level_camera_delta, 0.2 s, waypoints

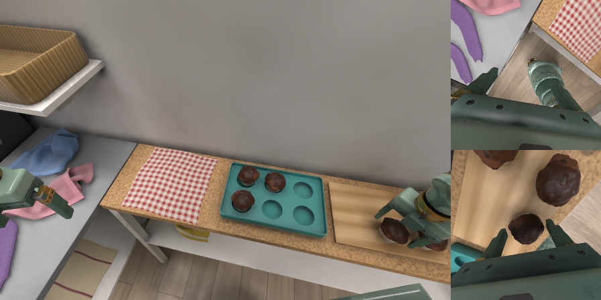R 450 561 200, 0 100 0, 54 0 -84, 80. L -369 395 164, 0 100 0, 99 0 15, 110. Base. Head -8 50. Camera 620, 0 77 64, 100 0 0

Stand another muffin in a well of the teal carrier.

R500509500500500500497 L500500500 B500500500
